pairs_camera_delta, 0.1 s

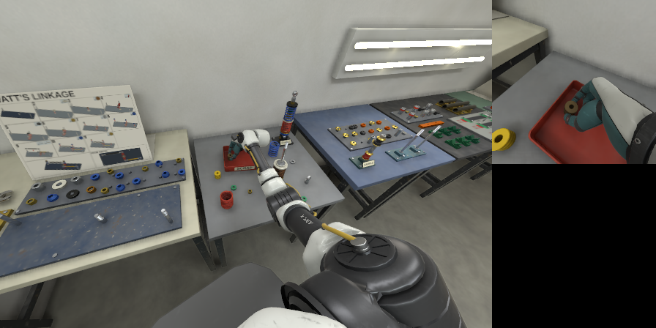R -78 -44 859, -44 71 55, -36 -70 62, 15, tips 17 26 124, 15 67 125, 7 45 63, -10 43 56, -22 42 50. Base. Head -32 43. Camera 636, 5 -68 -74

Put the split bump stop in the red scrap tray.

position x=+0 y=+0 z=-1 grip=+15 thumb thumb_x=-2 thumb_y=-17 thumb_z=+0 index index_x=+0 index_y=+17 index_z=+0 middle middle_x=+0 middle_y=-1 middle_z=+5 ring ring_x=+0 ring_y=-2 ring_z=+2 little little_x=+1 little_y=-1 little_z=+3 | head pan=+0.1 tilt=+0.0
